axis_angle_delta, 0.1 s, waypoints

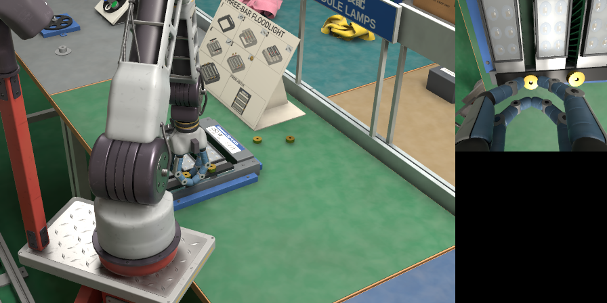R 613 71 76, -1 -1 -100, 79 -62 0, 18, tips 18 -17 146, 18 17 146, -18 5 142, -18 -6 142. Base. Camera -666 -590 1128, 76 33 -56, 40 -92 0

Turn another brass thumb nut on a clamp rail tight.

position: -0.7 1.2 0.0; rotation: 0.00 0.00 -1.00 44.6; gripper: 0.3; thumb: 0.1 1.6 -0.7; index: 0.0 -2.5 -1.1; middle: 0.0 -1.1 -0.6; ring: 0.0 1.1 -0.6
base: 0.0 0.0 0.0
